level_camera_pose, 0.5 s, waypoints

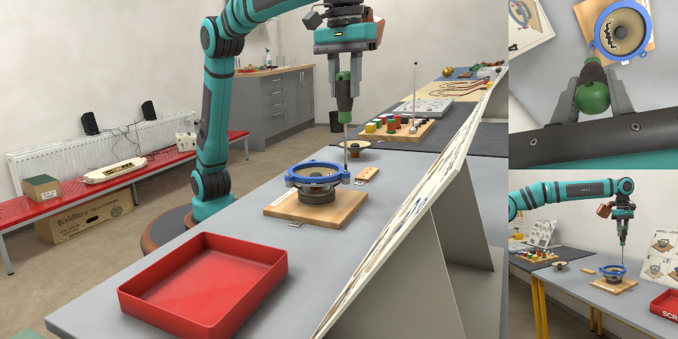R 173 87 753, 0 100 0, -76 0 66, 31. Camera 346, -2 30 95, 100 8 0
R543522438500600500424500566031

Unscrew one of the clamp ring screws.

R543520438500600500411500546022
